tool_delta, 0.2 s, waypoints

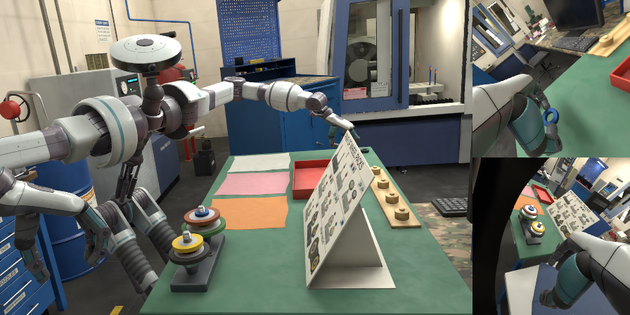R -328 320 581, 0 100 -1, 80 1 60, 58, tips 21 18 154, 30 97 155, 6 97 155. L 452 508 1732, 3 100 -1, -92 3 39, 19, tips 25 -30 133, 25 -85 135, 9 -56 78. Base. Camera 546, -3 28 96, 99 11 0

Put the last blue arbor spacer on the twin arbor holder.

R500500500500500500501t500500500i500500500m500500500 L505503495500500500485t500498499i501504498m500500500 B500500500
